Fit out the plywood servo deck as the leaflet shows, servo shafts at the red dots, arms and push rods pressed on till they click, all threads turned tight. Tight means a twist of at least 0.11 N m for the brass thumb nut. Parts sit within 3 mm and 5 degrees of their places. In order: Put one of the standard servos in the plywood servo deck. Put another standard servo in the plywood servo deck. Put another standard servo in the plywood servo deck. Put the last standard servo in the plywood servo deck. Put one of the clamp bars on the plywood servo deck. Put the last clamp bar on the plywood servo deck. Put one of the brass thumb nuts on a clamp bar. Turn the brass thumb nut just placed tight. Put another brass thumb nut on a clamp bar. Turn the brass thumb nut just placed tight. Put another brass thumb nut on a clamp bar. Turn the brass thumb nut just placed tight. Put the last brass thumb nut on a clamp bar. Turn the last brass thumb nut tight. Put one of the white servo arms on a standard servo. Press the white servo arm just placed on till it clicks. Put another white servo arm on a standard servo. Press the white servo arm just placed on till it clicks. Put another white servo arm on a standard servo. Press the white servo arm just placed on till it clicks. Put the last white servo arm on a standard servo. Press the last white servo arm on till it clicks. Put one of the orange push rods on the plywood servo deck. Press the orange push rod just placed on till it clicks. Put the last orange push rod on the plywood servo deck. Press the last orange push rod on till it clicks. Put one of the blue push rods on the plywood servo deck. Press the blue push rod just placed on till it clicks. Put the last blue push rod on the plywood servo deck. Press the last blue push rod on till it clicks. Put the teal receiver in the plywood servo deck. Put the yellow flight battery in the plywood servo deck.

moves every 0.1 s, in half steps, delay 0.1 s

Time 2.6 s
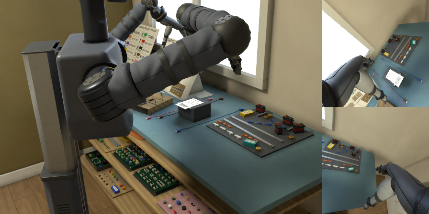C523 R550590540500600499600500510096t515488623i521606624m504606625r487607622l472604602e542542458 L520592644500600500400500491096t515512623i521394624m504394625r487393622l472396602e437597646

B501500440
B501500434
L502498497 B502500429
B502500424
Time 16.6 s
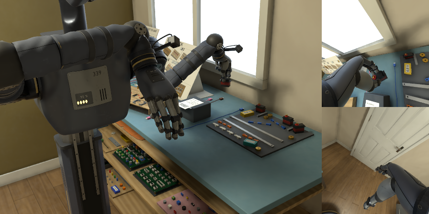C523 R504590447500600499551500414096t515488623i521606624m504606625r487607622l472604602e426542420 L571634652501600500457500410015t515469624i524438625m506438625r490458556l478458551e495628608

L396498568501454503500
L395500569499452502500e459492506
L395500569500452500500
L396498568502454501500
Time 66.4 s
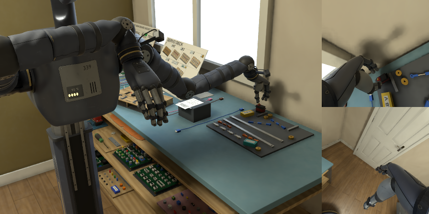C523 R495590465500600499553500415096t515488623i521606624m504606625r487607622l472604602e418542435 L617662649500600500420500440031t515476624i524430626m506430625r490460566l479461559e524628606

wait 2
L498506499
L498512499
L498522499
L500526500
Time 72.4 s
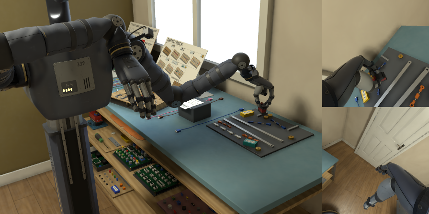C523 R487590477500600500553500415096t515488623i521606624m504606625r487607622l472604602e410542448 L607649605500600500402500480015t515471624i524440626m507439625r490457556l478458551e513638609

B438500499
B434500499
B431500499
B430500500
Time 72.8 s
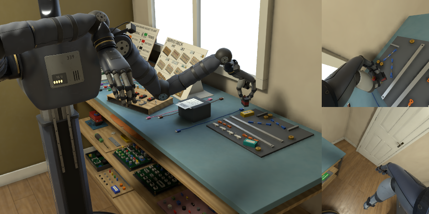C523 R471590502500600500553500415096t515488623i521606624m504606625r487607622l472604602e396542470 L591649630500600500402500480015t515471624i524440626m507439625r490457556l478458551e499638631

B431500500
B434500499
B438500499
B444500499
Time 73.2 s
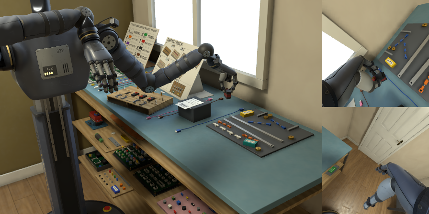C523 R455590527500600499553500415096t515488623i521606624m504606625r487607622l472604602e381542495 L576649654500600500402500480015t515471624i524440626m507439625r490457556l478458551e484638656

B451500500
B459500500
B467500500
B477500500
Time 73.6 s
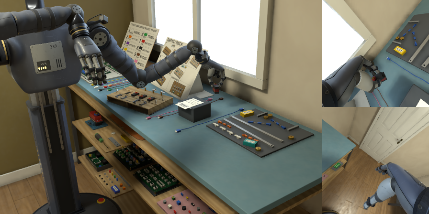C523 R445590544500600499552499415096t515488623i521606624m504606625r487607622l472604602e369542513 L566649671500600500402500480015t515471624i524440626m507439625r490457556l478458551e472638674

B487500500
hold
hold
hold
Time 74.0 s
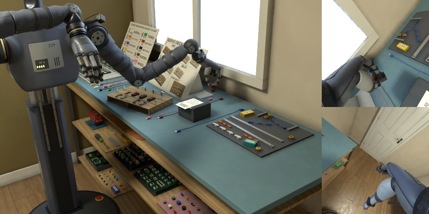C523 R442590548500600499552499415096t515488623i521606624m504606625r487607622l472604602e366542519 L563649676500600500402500480015t515471624i524440626m507439625r490457556l478458551e469638680

hold
hold
hold
hold
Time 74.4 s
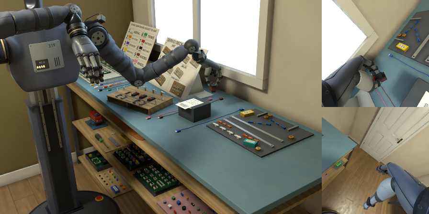C523 R442590548500600499552500415096t515488623i521606624m504606625r487607622l472604602e366542519 L563649675500600500402500480015t515471624i524440626m507439625r490457556l478458551e469638679

hold
L485500505500504500500
L467498513500508500500
L443498521500512500500
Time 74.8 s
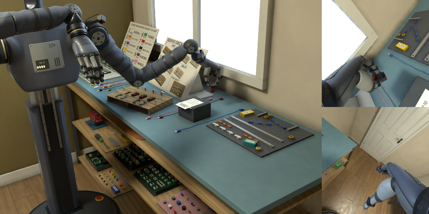C523 R443590548500600499552500415096t515488623i521606624m504606625r487607622l472604602e366542519 L561649676500600500402500482015t515471624i524440626m507439625r490457556l478458551e468638680

L422498528500518500500
L401500536500524500500
L388500542500528500500
L380500544499528502500
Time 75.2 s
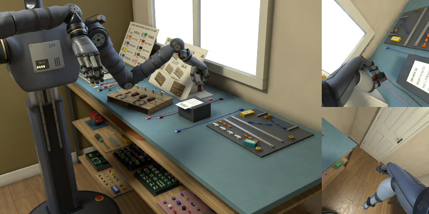C523 R443590548500600499552500415096t515488623i521606624m504606625r487607622l472604602e366542519 L544649682501600500400501496015t515471624i524440626m507439625r490457556l478458551e455642685

L379498546499528502500
L379498546499528502500
L380500544499530502500
L380500544501530503500
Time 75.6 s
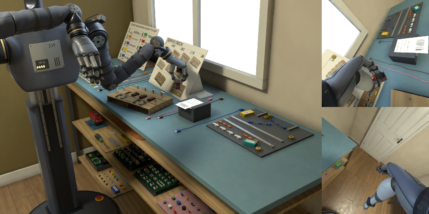C523 R443590548500600499552500415096t515488623i521606624m504606625r487607622l472604602e366542519 L518649692501600500401501517015t515471624i524440626m507439625r490457556l478458551e432645690

L380500544501528503500
L381500545499528502500
L380500547499530502500e414482492
L379498546499530502500e445502471
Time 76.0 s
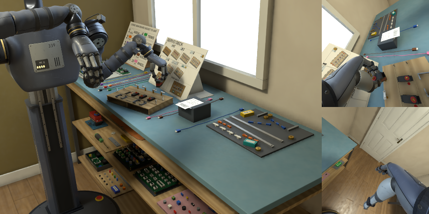C523 R443590548500600499552500415096t515488623i521606624m504606625r487607622l472604602e366542519 L493649702501600501407500537015t515471624i524440626m507439625r490457556l478458551e410641692

L380500544499528502500e478520456
L382502543499528502500e500526458
L386504541499528502500e487508478
L401510536499526502500e460486497
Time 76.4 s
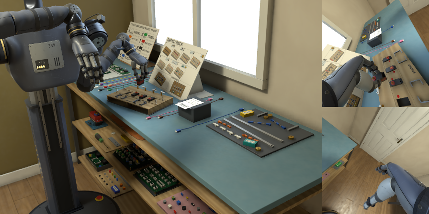C523 R443590548500600499552500415096t515488623i521606624m504606625r487607622l472604602e366542519 L467648711501600501417501556015t515471624i524440626m507439625r490457556l478458551e402644684

L419518530498520503500e447474503
L443528521499514502500e464484494
L467536513499508502500e483500485
L488538504e500510481
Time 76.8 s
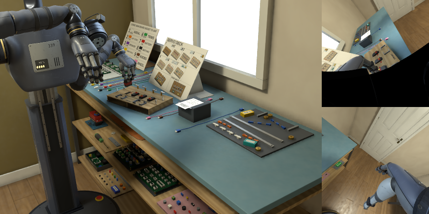C523 R442590548500600499552500415096t515488623i521606624m504606625r487607622l472604602e366542519 L452652716501600500425500566015t515471624i524440626m507439625r490457556l478458551e394641682

L497536501e509514482
L500528500e509512485
L500518500t501488497m499504499e506508490
Le503504495
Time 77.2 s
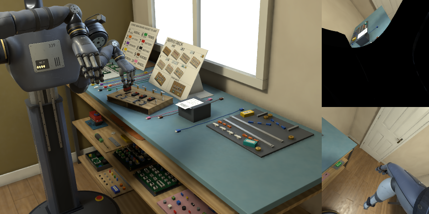C523 R443590548500600499552500415096t515488623i521606624m504606625r487607622l472604602e366542519 L451660717500600500425500567015t515470624i524440626m507439625r490457556l478458551e395643679

hold
hold
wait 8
L499500502 B501500500
L497500505 B502500500
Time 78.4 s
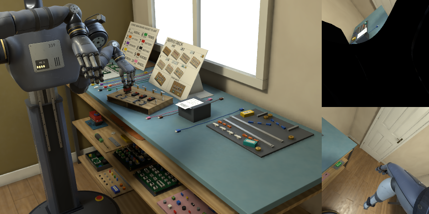C523 R443590548500600499552500415096t515488623i521606624m504606625r487607622l472604602e366542519 L451660717500600500425500567015t515470624i524440626m506439625r490457556l478458551e395644678

L496500507 B504500500
L496500507 B505500500
L495498509 B506500500
L493498512 B507500500
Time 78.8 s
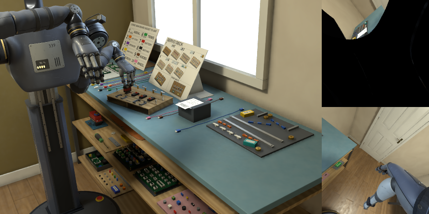C523 R443590547500600499552500415096t515488623i521606624m504606625r487607622l472604602e366542518 L451660717500600500425500567015t515470624i524440626m506439625r490457556l478458551e396643678

L491500515 B508500500
L491500515 B509500500
L490498517 B510500500
L489500519 B511500500
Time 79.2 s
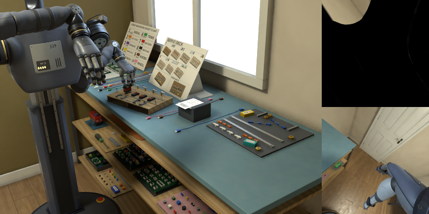C523 R445590544500600499552500415096t515488623i521606624m504606625r487607622l472604602e368542515 L451660717500600500425500567015t515470624i524440626m506439625r490457556l478458551e397642676

L489500519 B512500500
L488500521 B513500500
L485498521 B514500500
L484498523 B515500500
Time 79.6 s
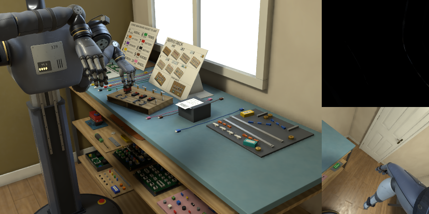C523 R448590539500600499552500415096t515488623i521606624m504606625r487607622l472604602e371542511 L451660717500600500425500567015t515470624i524440626m506439625r490457556l478458551e398640675

L484500526 B515500500
L484500526 B515500500
L483500527 B516500500
L482500529 B517500500
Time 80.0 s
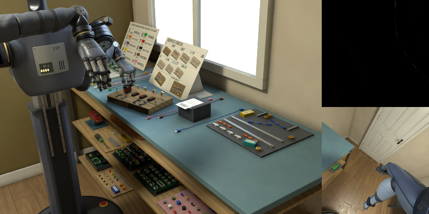C523 R451590534500600499552500415096t515488623i521606624m504606625r487607622l472604602e374542505 L451660717500600500425500567015t515470624i524440626m506439625r490457556l478458551e401638672

L482500529 B517500500
L483498527 B517500500
L483498527 B517500500
L482498529502502501500 B517500500
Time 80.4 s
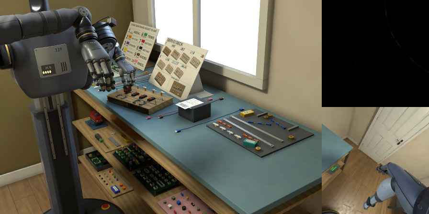C523 R455590528500600499552500415096t515488623i521606624m504606625r487607622l472604602e378542499 L451660717500600499425500567015t515470624i524440626m506439625r490457556l478458551e404635670

L482500529 B517500500
L482500529 B517500500
L481500528 B517500501
L481498528 B517500501
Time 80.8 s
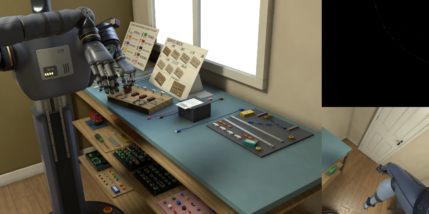C523 R459590521500600499552500415096t515488623i521606624m504606625r487607622l472604602e382542493 L451660717500600500426500567015t515470624i524440626m506439625r490457556l478458551e407631667

L483500527 B517500500
L486500527 B516500500
L484500526 B515500500
L484498526 B515500500
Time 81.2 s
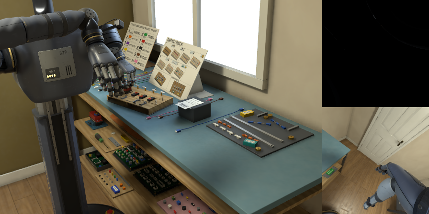C523 R463590515500600499553500415096t515488623i521606624m504606625r487607622l472604602e386542487 L451660717500600500426500567015t515470624i524440626m506439625r490457556l478458551e411628665

L485498524 B514500500
L487500522 B513500500
L486500519 B513500500
L489500519 B512500500
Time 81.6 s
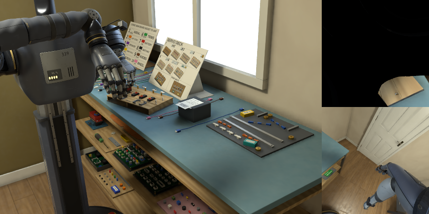C523 R466590510500600499553500415096t515488623i521606624m504606625r487607622l472604602e389542481 L451660717500600500426500567015t515470624i524440626m506439625r490457556l478458551e414624663

L490498517 B511500500
L490500517 B510500500
L489500514 B509500500
L492500514 B508500500
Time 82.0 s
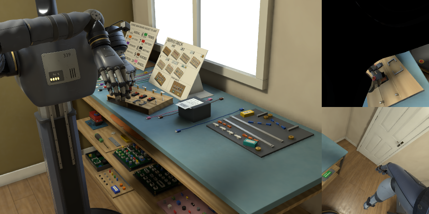C523 R468590506500600499553500415096t515488623i521606624m504606625r487607622l472604602e391542477 L451660717500600500426500567015t515470624i524440626m506439625r490457556l478458551e417622662

L493500512 B506500500
L495500509 B505500500
L496500507t502489497m500505498 B504500500
L497500505 B503500500
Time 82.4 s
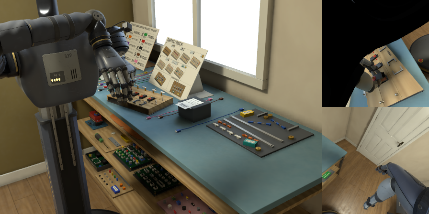C523 R470590504500600499553500415096t515488623i521606624m504606625r487607622l472604602e393542475 L451660717499600500426500567015t515470624i524440626m506439625r490457556l478458551e419620661

L498498503 B502500500
hold
hold
hold
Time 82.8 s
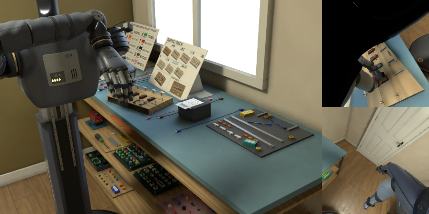C523 R470590503500600499553500415096t515488623i521606624m504606625r487607622l472604602e393542474 L451660716499600500426499567015t515470624i524440626m506439625r490457556l478458551e420619661

L499502502498498499500
L497506501497496498500
L497508501498494496500
L497512501
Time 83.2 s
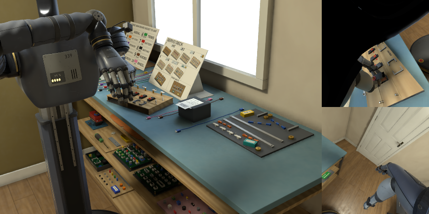C523 R470590503500600499553500415096t515488623i521606624m504606625r487607622l472604602e393542474 L451661717500600499425501566015t515470624i524440626m506439625r490457556l478458551e420619661

L497516501498498499500
L499522502
L500526500
L500526500e498500499
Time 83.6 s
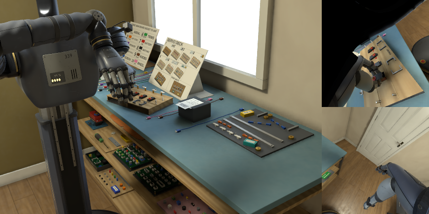C523 R470590503500600499553500415096t515488623i521606624m504606625r487607622l472604602e393542474 L451664717502600498424503564015t515470624i524440626m506439625r490457556l478458551e421620661

L500520500e496496500
L498510499e495496501
L500504500e496498500
hold
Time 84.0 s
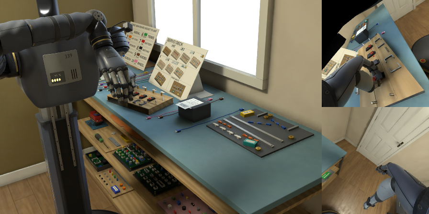C523 R470590503500600499553500415096t515488623i521606624m504606625r487607622l472604602e393542474 L451669717502600498424503565015t516470624i524440626m506439625r490457556l478458551e420619661

hold
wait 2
Lt500494499i500503499m500503499
Lt499500500i500501500m500501500
Lt500502500i500499500m500498500
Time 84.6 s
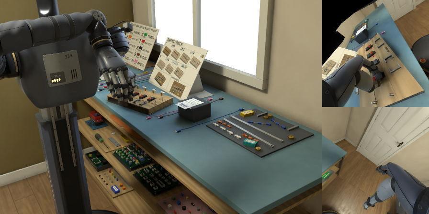C523 R470590503500600499553500415096t515488623i521606624m504606625r487607622l472604602e393542474 L451669717501600498424502564015t516470624i524440626m506439625r490457556l478458551e420619661

Lt500503500i500497500m500497500
Lt500504500i500496500m500496500
Lt500507500i500491500m500493500r500501502l500501501
Lt500508500r500503503l501503503
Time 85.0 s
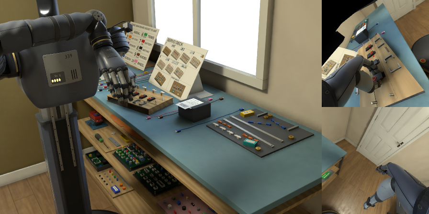C523 R470590503500600499553500415096t515488623i521606624m504606625r487607622l472604602e393542474 L451669717501600498424502564020t515472624i524437626m506436626r490457556l478458551e420619661

Lt500508500i499495499r500501505l500501504
Lr500501503l500501503
Lt499504501r500500502l500501506
Lr500499504
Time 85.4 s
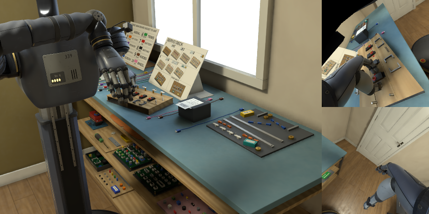C523 R470590503500600499553500415096t515488623i521606624m504606625r487607622l472604602e393542474 L451669717501600498424502564034t515480624i524430625m506430626r490459560l478460554e420619661

Lr500500504
Lt499501500
hold
Lr500501501
L500500500t499502500i500499500m500498499r500501501
L500496500r500501501
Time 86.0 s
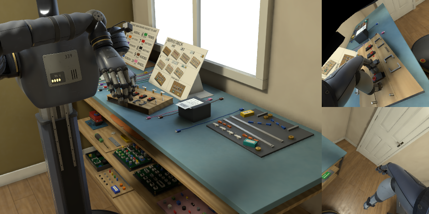C523 R470590503500600499553500415096t515488623i521606624m504606625r487607622l472604602e393542474 L451669717501600498424502564035t515480624i523430625m506430626r490459565l478461559e420619661

L500490500m500498500r500500501
L500480500t500498500
L500472500t501496500e502500501
L500468500e504502500
